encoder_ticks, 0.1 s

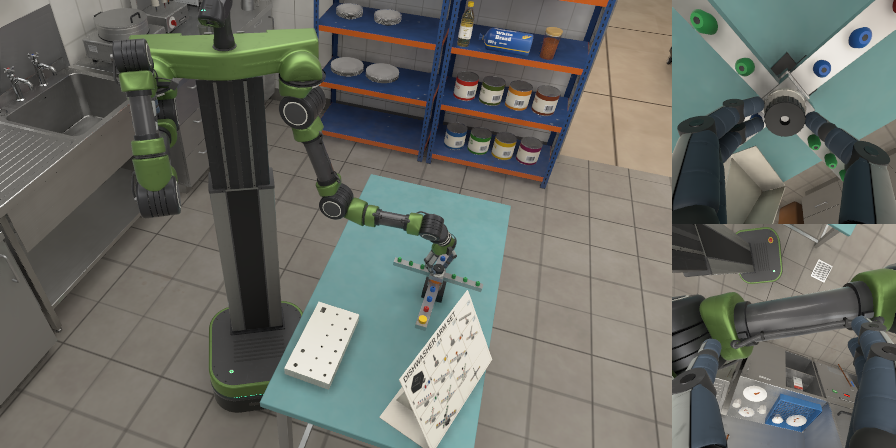R joints -4 81 128 -3 111 2, 253 -201 1658, 0 0 -100, 100 0 0, 126, tips 0 -75 146, 12 74 147, -12 74 147. L joints 61 13 81 -28 -66 -132, 296 697 997, 1 -1 -100, -23 97 -1, 40, tips 0 30 145, 12 -28 146, -12 -28 146. Torso joints 844. Base. Camera 1565 55 2451, -72 14 -68, 16 99 3
1998,2970,3510,2014,3306,2074,126,0,-75,146,12,74,147,-12,74,147,2739,2201,2975,1730,1293,543,40,0,30,145,12,-28,146,-12,-28,146,844,0,0,2048

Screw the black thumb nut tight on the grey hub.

1998,2970,3510,2014,3306,2075,126,0,-75,146,12,74,147,-12,74,147,2709,2274,2871,1596,1066,940,41,0,30,145,12,-29,146,-12,-29,146,844,0,0,2048
